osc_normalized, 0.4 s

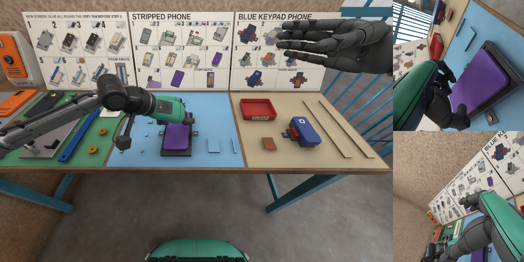R 453 -178 1137, 0 100 -1, 100 0 -10, 96, tips 15 -12 123, 21 106 124, 4 106 125, -13 107 122, -28 104 102. L 504 69 865, 47 1 -88, -1 100 1, 28, tips 16 -17 107, 16 -76 107, 6 -44 74, -10 -40 66, -21 -39 59. Base. Head 0 38. Camera 174 0 1220, 64 0 -76, 0 -100 0

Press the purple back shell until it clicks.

[0.000, 0.000, 0.000, 0.000, 0.000, 0.000, -1.00, 0.000, 0.000, 0.000, 0.000, 0.000, 0.000, 0.000, 0.000, 0.000, 0.000, 0.000, 0.000, 0.000, 0.000, 0.000, -0.002, -0.003, -0.039, 0.000, 0.000, 0.000, 0.41, 0.001, -0.002, -0.006, 0.000, 0.000, 0.000, 0.000, 0.000, 0.000, 0.000, 0.003, 0.007, 0.000, 0.000, 0.000, 0.000, 0.000, 0.000, 0.000, 0.000]
